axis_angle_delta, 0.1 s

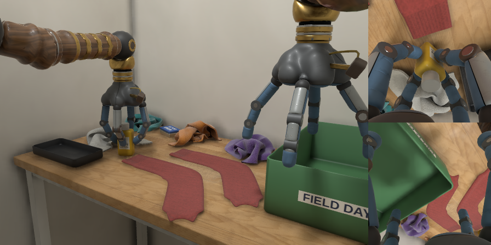R 509 -474 162, 0 0 -100, 0 100 0, 195, tips 0 -110 179, 109 0 179, 0 109 179, -109 0 179. L 603 62 55, 0 0 -100, -93 -38 0, 27, tips 0 25 178, 32 0 178, 0 -21 178, -31 0 178. Base. Camera -90 -572 339, 83 50 -25, 52 -86 0

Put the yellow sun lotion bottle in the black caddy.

right position: 0.0 0.0 0.0; rotation: -0.69 -0.72 0.01 0.1
left position: 0.0 0.0 0.0; gripper: 1.2; thumb: 0.0 -1.1 -0.5; index: -1.6 0.0 -0.7; middle: 0.0 1.5 -0.9; ring: 1.6 0.0 -0.7
